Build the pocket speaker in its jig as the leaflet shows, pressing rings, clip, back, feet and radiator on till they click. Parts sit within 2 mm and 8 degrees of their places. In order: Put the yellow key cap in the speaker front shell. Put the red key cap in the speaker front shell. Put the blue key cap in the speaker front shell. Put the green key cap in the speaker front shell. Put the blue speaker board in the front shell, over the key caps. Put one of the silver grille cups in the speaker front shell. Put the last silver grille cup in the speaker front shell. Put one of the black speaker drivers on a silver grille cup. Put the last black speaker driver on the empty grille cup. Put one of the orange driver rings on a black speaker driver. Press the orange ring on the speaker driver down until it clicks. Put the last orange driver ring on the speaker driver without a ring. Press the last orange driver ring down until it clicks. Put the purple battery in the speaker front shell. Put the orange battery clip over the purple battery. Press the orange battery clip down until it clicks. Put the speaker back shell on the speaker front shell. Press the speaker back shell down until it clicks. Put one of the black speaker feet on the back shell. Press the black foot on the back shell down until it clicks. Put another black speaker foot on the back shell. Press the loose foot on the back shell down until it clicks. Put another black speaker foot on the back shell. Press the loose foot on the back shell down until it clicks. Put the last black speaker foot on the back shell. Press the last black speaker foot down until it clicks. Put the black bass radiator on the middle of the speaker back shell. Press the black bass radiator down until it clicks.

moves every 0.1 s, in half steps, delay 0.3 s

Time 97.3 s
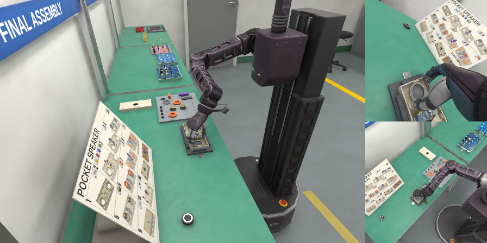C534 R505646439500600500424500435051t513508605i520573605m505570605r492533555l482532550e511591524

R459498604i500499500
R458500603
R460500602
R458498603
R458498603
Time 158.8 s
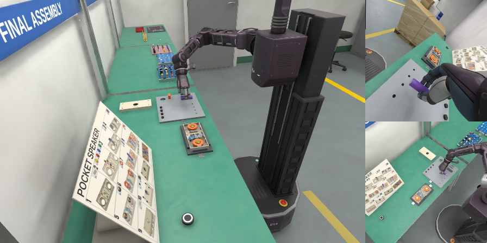C534 R495641514501600500516500401013t513526604i520551605m506552605r492534548l482534544e524581590

R515500392
R514498391498498501500
R516500389e466498407
R514500391e472494405
R514504393e480496405
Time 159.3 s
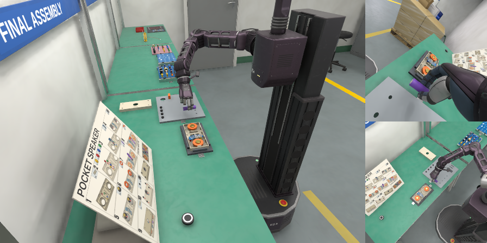C534 R499641487501600500516500401013t513526604i520551605m506552605r492534548l482534543e512579569

R515510395
R513520412
R510528437
R506526468
R503514488
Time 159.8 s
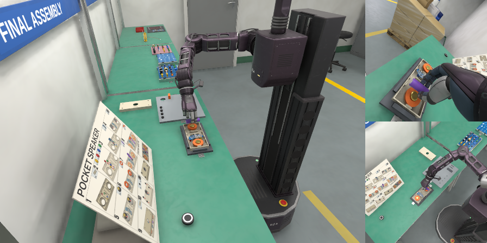C534 R502643460501600500517500401013t513526604i520551605m506552605r492534548l482534543e507580545

hold
hold
hold
R503506500501504502500
R503512500501506502500
R503514500501506502500t502513496r500501499l500501499
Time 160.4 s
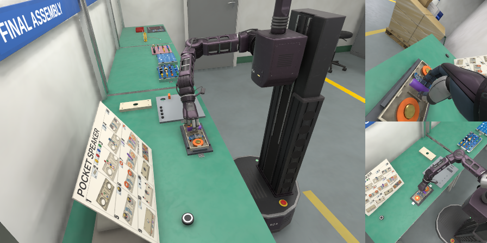C534 R502647456500600500517500401013t513526604i520551605m506552605r492534548l482534543e507583541

R503512500500504500500
R502510499
R502508499
hold
R502502499
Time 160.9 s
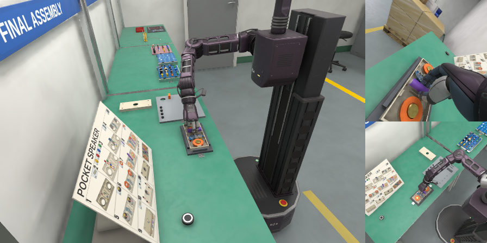C534 R502650457500600500513500401013t513526604i520552605m506552605r492535547l482535543e507584541

hold
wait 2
Rt501506498i499497499m500498499r500501500
Rt500499500i500499500m500499500r500500499
Rt500498500i500502500m500502500r500499500
Rt500498500i500503500m500503500r500499500
